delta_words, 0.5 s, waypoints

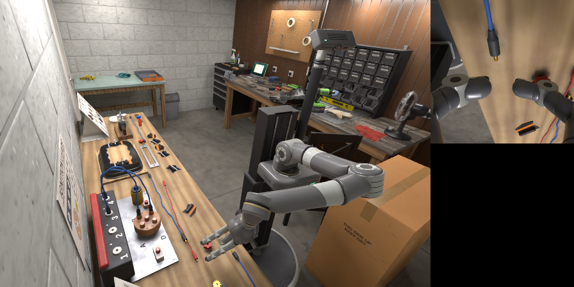R 121 788 581, -16 97 21, -93 -8 -36, 22, tips 0 -24 158, 30 125 157, 0 22 160, -30 125 157. Base. Camera 867, 3 49 87, 100 -5 0

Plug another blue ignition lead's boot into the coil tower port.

R right 9 down 37 near 5 tipaway 5 ccw 8 tipleft 2 close 1t500501499i500500500m500500500r500500500 B500500500
